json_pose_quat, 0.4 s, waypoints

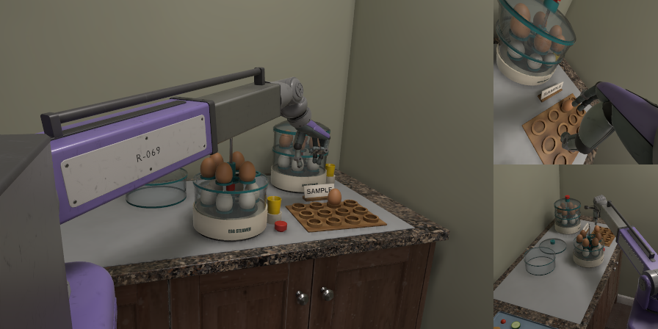R 545 -646 162, -1 0 -100, 32 -95 0, 53, tips 15 14 122, 23 82 123, 6 81 123, -9 32 78, -18 32 70. Base. Camera -388 -167 440, 92 -29 -27, -29 -96 3
{"arm": {"position": [0.545, -0.646, 0.162], "rotation": [0.002, -0.987, -0.161, 0.004], "gripper": 0.053, "thumb": [0.015, 0.014, 0.122], "index": [0.023, 0.082, 0.123], "middle": [0.006, 0.081, 0.123], "ring": [-0.009, 0.032, 0.078], "little": [-0.018, 0.032, 0.070]}, "base": [0.000, 0.000, 0.000]}

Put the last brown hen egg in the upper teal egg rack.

{"arm": {"position": [0.565, -0.756, 0.080], "rotation": [0.001, -0.976, -0.216, 0.003], "thumb": [0.015, 0.013, 0.122], "ring": [-0.008, 0.031, 0.077], "little": [-0.018, 0.033, 0.070]}}
